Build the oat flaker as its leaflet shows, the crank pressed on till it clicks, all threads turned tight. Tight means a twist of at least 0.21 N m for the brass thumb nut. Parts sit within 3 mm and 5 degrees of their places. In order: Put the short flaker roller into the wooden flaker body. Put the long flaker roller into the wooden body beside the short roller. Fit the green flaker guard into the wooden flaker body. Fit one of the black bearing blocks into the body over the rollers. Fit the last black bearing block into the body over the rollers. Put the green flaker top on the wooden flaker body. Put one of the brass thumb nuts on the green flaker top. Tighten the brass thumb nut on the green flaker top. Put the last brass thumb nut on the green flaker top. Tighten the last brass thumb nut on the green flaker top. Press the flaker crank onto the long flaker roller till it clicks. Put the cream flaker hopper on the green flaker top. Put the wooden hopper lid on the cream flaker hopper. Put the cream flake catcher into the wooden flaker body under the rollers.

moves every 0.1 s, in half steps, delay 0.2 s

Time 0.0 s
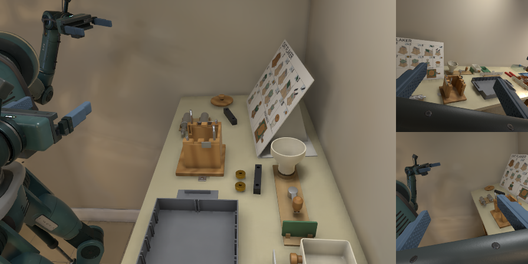C531 R431559381516511598598508483110e395622320 L414553509585507448448498415110e332615536

hold
R500506500 L500506500
R500518500e500518500 L500518500e500518500
R500532500e503532498 L500532500e500532503
R500534500e505536496 L500534500e501536504
R500524500e502524499 L500524500e501524502
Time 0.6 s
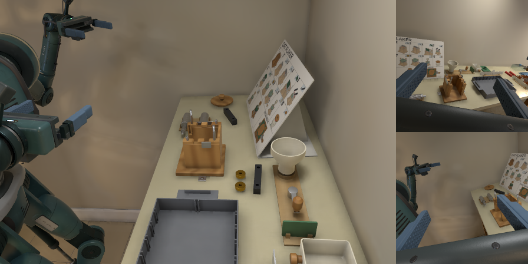C531 R431563381516511598598508483110e395626320 L414557509585507448448498415110e332619536

L500510500
hold
hold
hold
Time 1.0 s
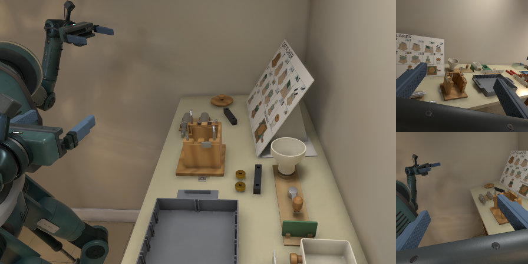C531 R431566381516510598598508483110e395629320 L414560509585507448448498415110e332622536

R515504507498504501500 L510502500497502502500
R532510514495508504500 L523506501489502505500
R555518524489512505500 L544510502482504509500
R575524534486518508500 L562512499475506513500
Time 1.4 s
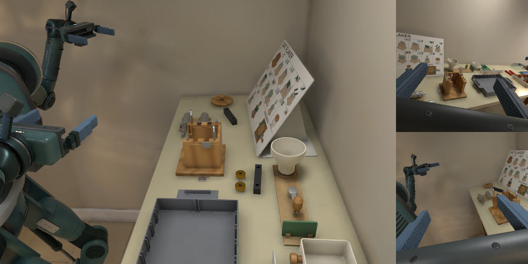C531 R434567382518512598598509481110e396629319 L416560509584507447447494415110e332621537

R584528547484522509500 L576514492476510518500
R584532557483524510500e537456476 L580514481477512519500
R579534566480526510500e550450480 L584512468479512523500
R568532569483528510500e557450490 L582508460484512522500
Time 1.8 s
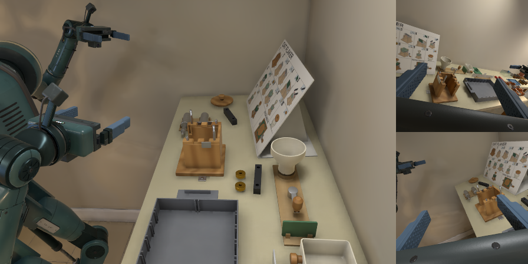C531 R448572390529523593594511468110e399623315 L429563508580506441444476421110e334617541

R550526558486524508500e553460501 L565506460490510517500
R532520544489518505500 L547504466495506514500e522420533
R523516535491514504500 L536500468498506511500e516420528
R522516536492512506500 L536500471498506511500e525428521
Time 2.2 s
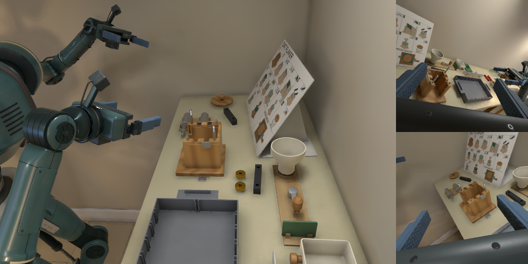C531 R462579405543538582586512450110e412612314 L445565500574512433442459429110e342597553

R523516535490512507500 L536500471500504510500e540466510
R525516534489514505500 L535502470501502512500e563504498
R524516532491514504500 L531500465501504512500e575526490
R523518535492514506500 L533500464503504510500e577526486
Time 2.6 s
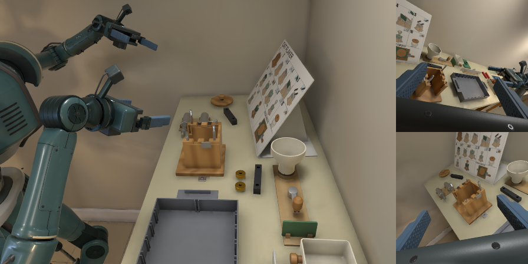C531 R466583412548545575580511441110e421610320 L453565493570518431444454431110e351589555

R536524543489516508500 L543502451506504515500
R553530555483522510500 L555504433510504520500
R566534563481526511500 L560504423517502523500
R569534563481528511500 L558504423523500521500
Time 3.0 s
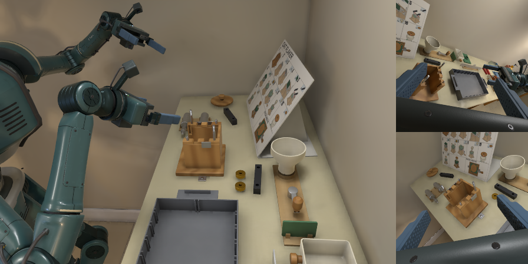C531 R474588422555555564572509431110e432608333 L462566482565529429447451431110e372592551

R567534560481526511500 L549502429526496518500
R564532560481524511500 L546502434527492517500
R551526549484520509500 L543504444528488514500
R534518532489514505500 L538504454530486510500
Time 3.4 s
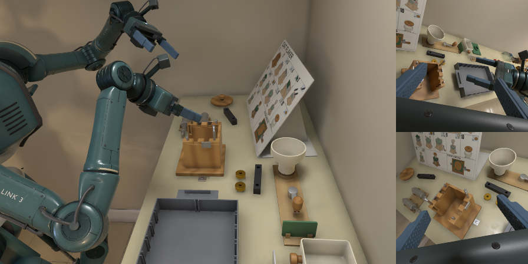C531 R488595436560567543557503418110e442603353 L473567467560550438455457422110e395584541

R519510516495508504500 L534500465529484506500
L534498475528482504500
L531496485528480501500
R500500500 L528492494529478499500
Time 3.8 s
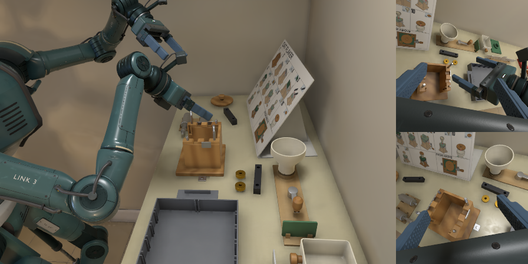C531 R493597440561571535551500414110e444600360 L481567459562564455465471411110e406576533

L526490501526478498500
L525488504525480497500
L520490503520484497500
L512492503513488498500
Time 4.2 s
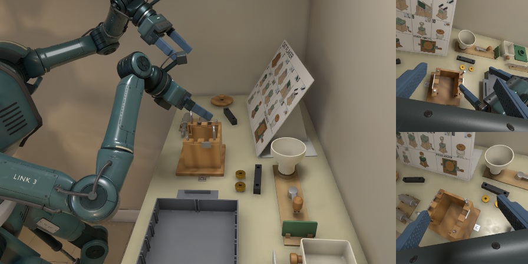C531 R493597440561571536551500414110e444600360 L487566458568571482481493402110e414565523

L507496502506494498500
hold
hold
L499500498500500500500
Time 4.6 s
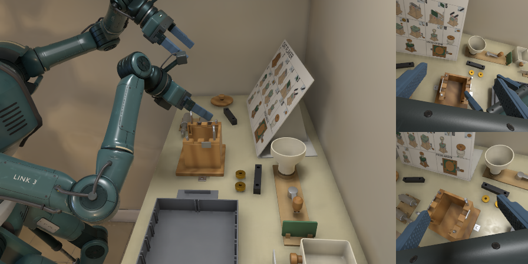C531 R493597440561571536551500414110e444600360 L489564459570571490487500401110e415562520

hold
B501498499
B502492496
B504484493
B505477490
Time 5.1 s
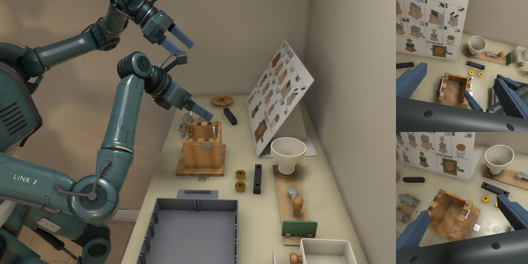C531 R493597440561571536551500414110e444600359 L489564459570571490487500401110e415562520

B507472487
B508469485
B509467485
B508466485
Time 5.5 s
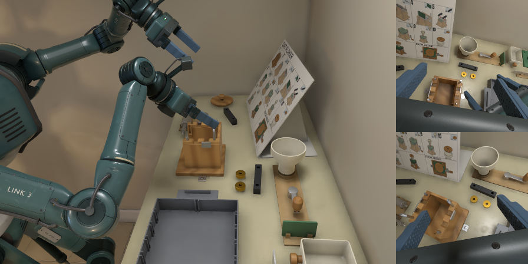C531 R498597425562571534548500412110e447600344 L495564444570571488483500401110e425562506

L500500500 B508467485
B507471486
B506476489
B505482492
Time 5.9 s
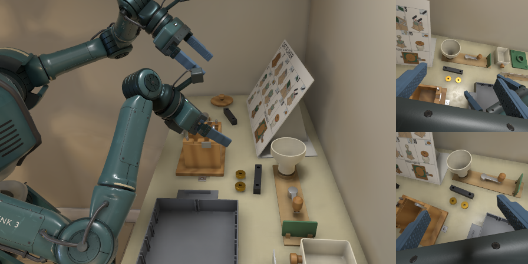C531 R504597407563571531544500410110e449600331 L501565426569571485480500402110e432562493

B503489495
hold
hold
L498500504500500500460 B500500500
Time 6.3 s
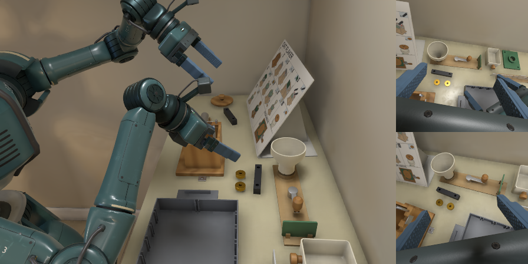C531 R507597395564571530542500409110e451600320 L505565414569571484477500403110e438562483

L499508513498494501460
L499518523496488505460
L497532547493480510460
L494544566491472514460
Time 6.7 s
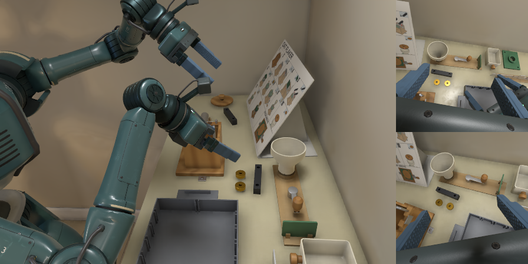C531 R507597396564571529542500409110e451600320 L505565415569571484478499402097e437562483

L493552575491468514465
L494554576491468514500
L494554579489466515500
L494554576489466515500
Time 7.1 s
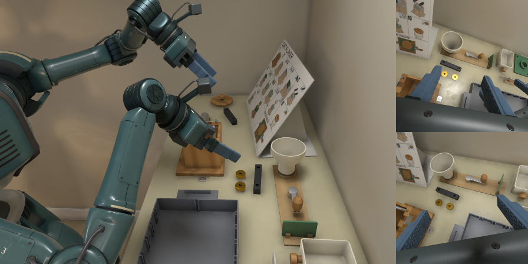C531 R507597396564571529542500409110e451600320 L504574428564576492497492400061e435566490

L491554576489466515500
L491552576489466515500
L492552578489466515500
L492554578490466517500
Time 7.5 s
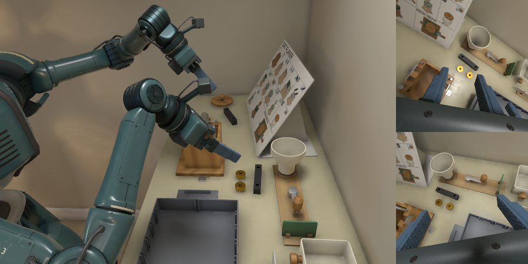C531 R507597395564571529542500409110e451600320 L503585444556583501523485404044e429572497

L491554576490466517500
L492552573489466515500
L492552573489466515500
L491552576489466515500
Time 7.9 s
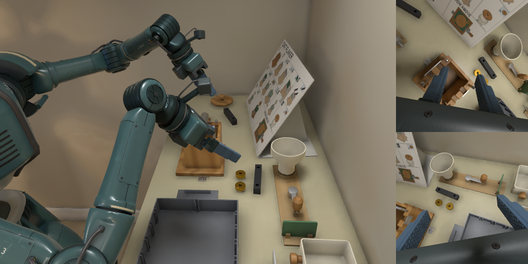C531 R507597395564571529542500409110e451600320 L501598462543590507551482416044e423578504

L490554574489466515500
L490552574491466514500
L490552574491466514500
L492552573489466515500
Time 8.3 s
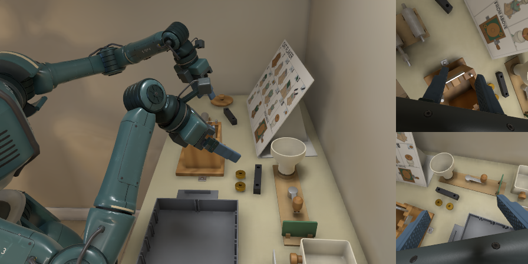C531 R507597395564571529542500409110e451600320 L499608476532594509570483431044e419581507

L492552573489466515500
L492552573489466515500
L490552574489466515500
L491550572489468515500
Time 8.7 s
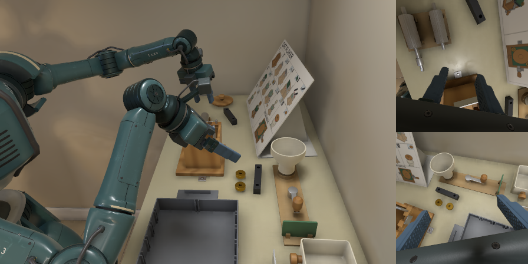C531 R507597395564571529542500409110e451600320 L497620494517598508589488455044e416584509

L490550567491468514500
L492546563492470513500
L494536549494476512500
L498522531496484508500
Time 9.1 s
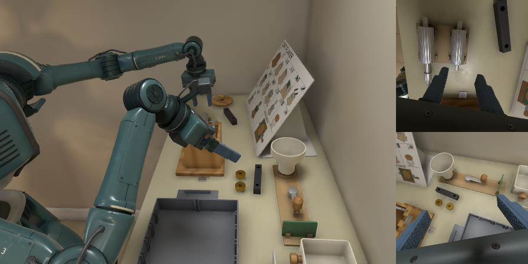C531 R507597395564571529542500409110e451600320 L495631509505600502598496479044e418586508

L499510516
hold
hold
hold
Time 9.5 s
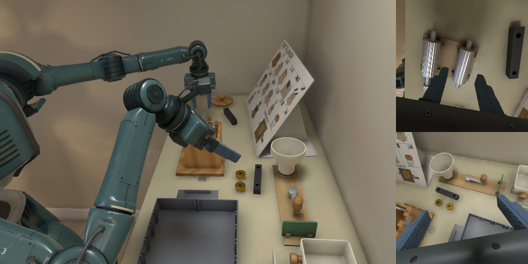C531 R507597395564571529542500409110e451600320 L494635515500600500599500489044e420586506

L500508497
L502518496
L502532493500502500500
L504544492
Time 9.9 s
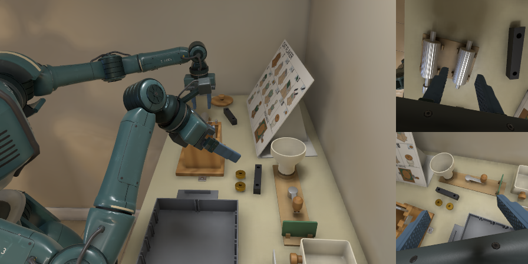C531 R507597395564571529542500409110e451600320 L494637514500600500599500488044e419586506

L504552495502502499500
L502550499
L500542500
L502532499
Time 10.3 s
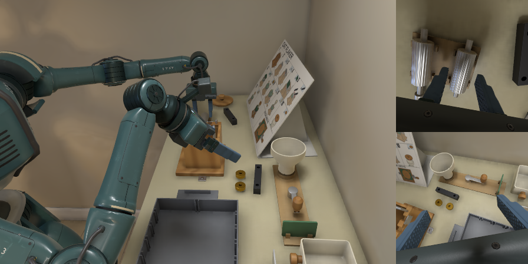C531 R507597395564571529542500409110e451600320 L495647513500600501599500487044e420590504

L502522499
L500512500
hold
hold
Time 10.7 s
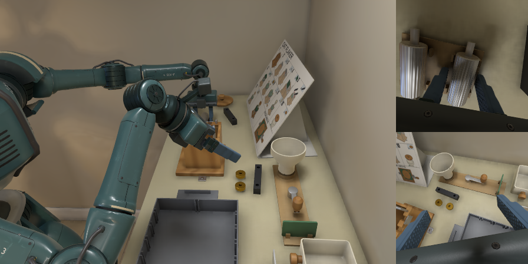C531 R507597395564571529542500409110e451600320 L495652513500600501599500487044e420592503

L500500500500500500460
L500500500500500500460
L500500500500500500461
hold
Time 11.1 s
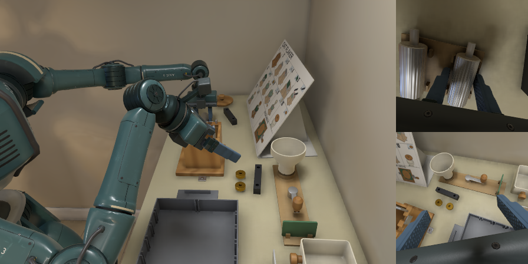C531 R507597395564571529542500409110e451600320 L495652513500600501599500487031e420592503

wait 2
L500492500
L499480498
L502458493499500496500
L504438485498500491500
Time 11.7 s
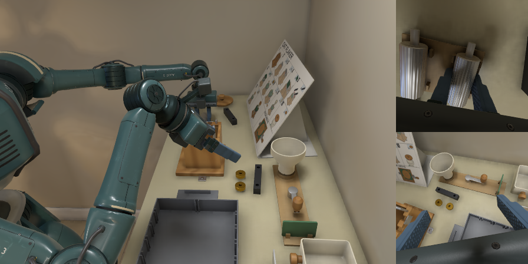C531 R507597396564571529542500409110e451600320 L495651513500600501599500487031e420592504

L504418472498500484500
L504406462496500478500
L507400452495500474500
L509398448496500471500
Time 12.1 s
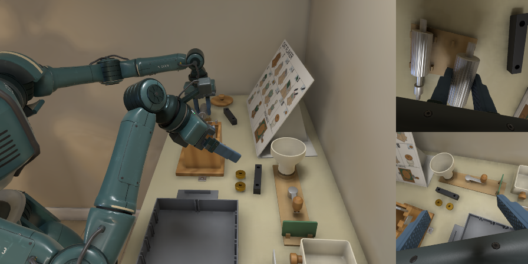C531 R507597396564571529542500409110e451600320 L496638509509600500599491487031e416589508

L509402444496500468500
L507414438495500469500
L508438422496500471500
L508462407496500471500
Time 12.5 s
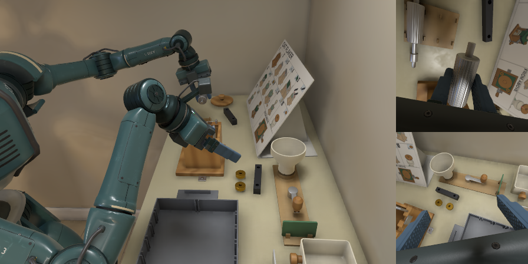C531 R507597396564571529542500409110e451600320 L497618498530595497594469488031e410585513

L507482395496500471500
L507492391495500469500
L505500389495500469500
L506506396496500471500
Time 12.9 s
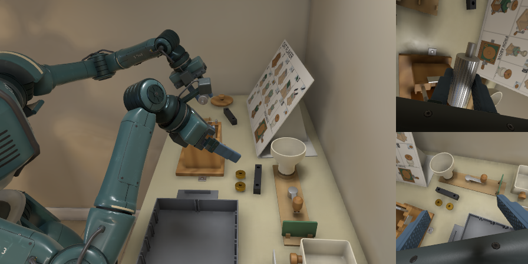C531 R507597396564571529542500409110e451600320 L499611478550586495586450490031e408587514

L507528418496500471500e502532489
L506548444497500472500e489534495
L502550469497500480500
L501538484498500487500
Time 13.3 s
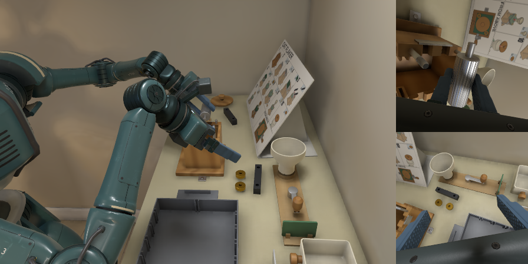C531 R507597395564571529542500409110e451600320 L500615458568573492573432492031e409593512

L501518494500500493500
L499506498
hold
hold
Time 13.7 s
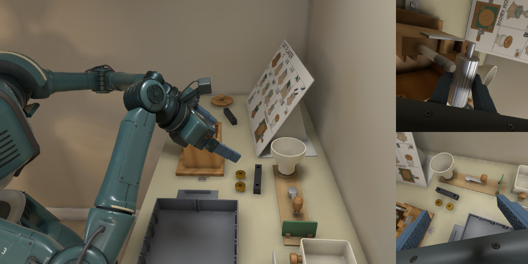C531 R507597396564571529542500409110e451600320 L501622455574567492566426493031e407598511

L499500498
L500500497500502500500
L500506493501502502500
L500510493501502502500
L501516494
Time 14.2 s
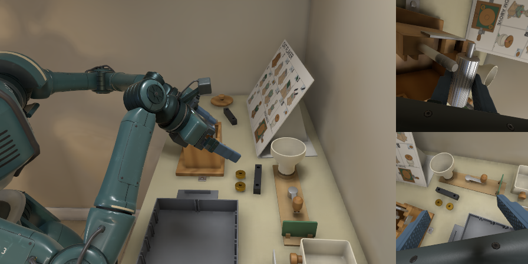C531 R507597396564571529542500409110e451600320 L501622454574567491567426492031e407599511

L500522497
L499522498
L498518501
L498512501
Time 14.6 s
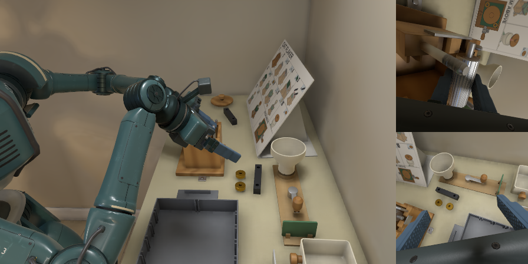C531 R507597396564571529542500409110e451600320 L501626453573568491567426491031e407600510

L500506500
hold
hold
L499502498500500500510
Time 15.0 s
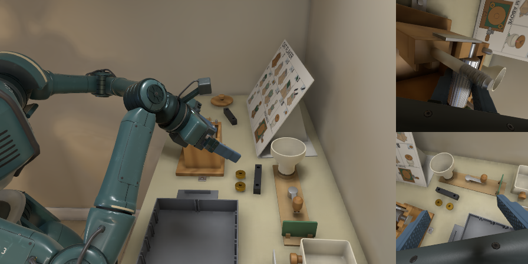C531 R507597396564571529542500409110e451600320 L501629453573568491567426491031e406601510

L499502498500500500509
hold
hold
L497498502
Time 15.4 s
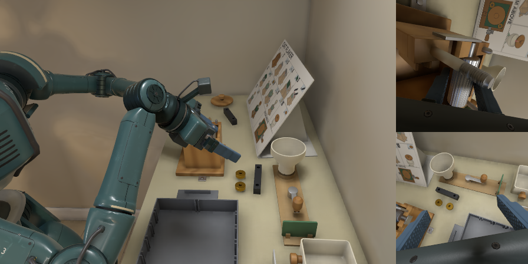C531 R507597395564571529542500409110e451600320 L501629453573567491567426491041e406602510

L485488503
L471474504
L459462505
L455456506500500500505e478470524
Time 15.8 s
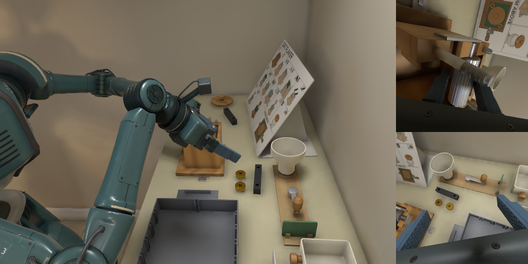C531 R507597395564571529542500409110e451600320 L499628453573568491567426491040e406601511

L469458505500500503500
L488460507500500507500
L497446510502500513500
L496428515503500518500
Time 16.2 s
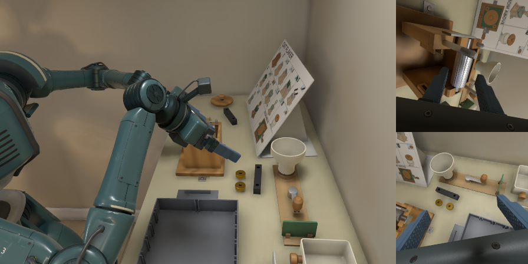C531 R507597396564571529542500409110e450600320 L491619455572568491568427491045e402595515

L491428529501500519500
L487442547501500522500
L483466575502500523500
L480488591502500523500
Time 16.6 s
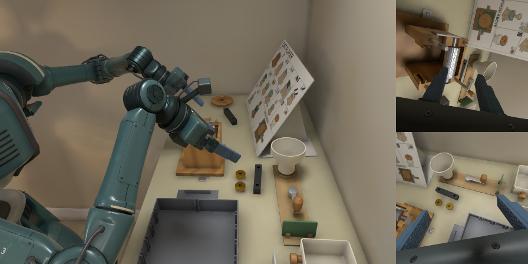C531 R507597395564571529542500409110e450600320 L490607458565576492575435490045e406589515

L477500601503500520500
L477502604503500520500
L477510601504500522500
L479518597504500522500
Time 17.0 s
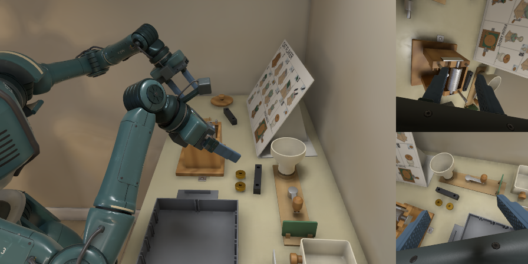C531 R507597396564571529542500409110e450600320 L485602479550586494586450489045e398583520

L481538586504500522500
L482560573504500522500
L483580562502500523500
L486588555504500522500
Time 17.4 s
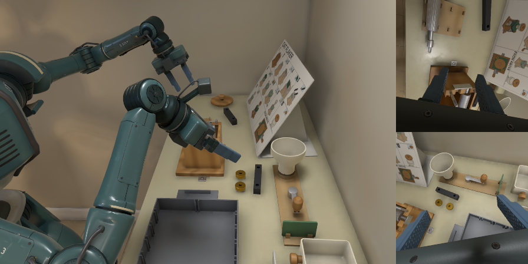C531 R507597395564571529542500409110e450600320 L481608498535593495593464488045e393582522

L486590552504500522500
L487580547504500519500
L492560536503498515500
L495540524502498509500
